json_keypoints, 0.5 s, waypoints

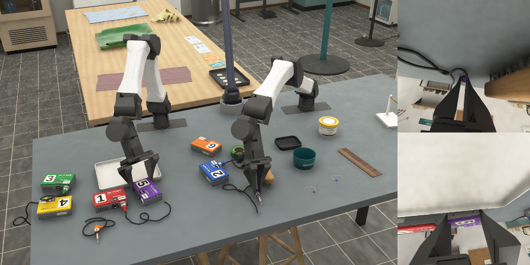R 449 -398 16, 56 22 -80, -37 93 0, 60. L 554 -54 14, 68 -1 -74, 1 100 -1, 12. Camera 1529 -363 831, -85 12 -51, 17 99 -4
{"right": {"points": [382.3, -425.0, 112.0, 464.2, -435.2, 16.3, 434.8, -361.1, 16.3]}, "left": {"points": [472.7, -53.1, 102.0, 554.1, -38.2, 13.7, 553.9, -69.9, 13.8]}}

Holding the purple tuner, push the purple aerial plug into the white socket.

{"right": {"points": [380.5, -423.9, 133.0, 459.5, -428.3, 36.3, 432.9, -363.9, 36.7]}, "left": {"points": [468.3, -49.5, 116.0, 547.6, -37.8, 26.0, 547.5, -59.4, 25.7]}}
